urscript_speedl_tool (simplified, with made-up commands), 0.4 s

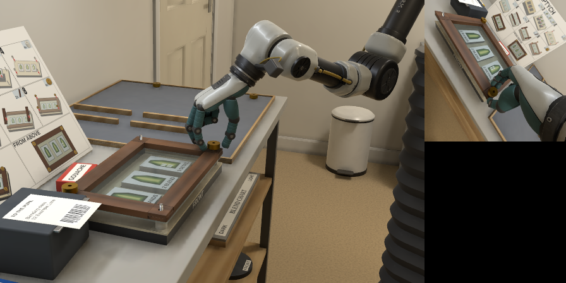R 15 365 966, 0 100 0, -98 0 -19, 32, tips 15 23 124, 24 70 126, 6 70 125, -10 40 62, -22 39 56. Base. Camera 434, 1 35 94, 100 -3 0

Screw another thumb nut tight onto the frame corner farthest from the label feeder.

speedl(in_tool([0.002, -0.001, 0.001, 0.01, -0.01, -2.06]), a=5)
rq_move(170)
set_thumb([0.000, 0.000, 0.000])
set_index([0.000, 0.000, 0.000])
set_middle([0.000, 0.000, 0.000])
set_ring([0.000, 0.000, 0.004])
set_little([0.000, 0.000, 0.000])
set_base([0.000, 0.000, 0.000])
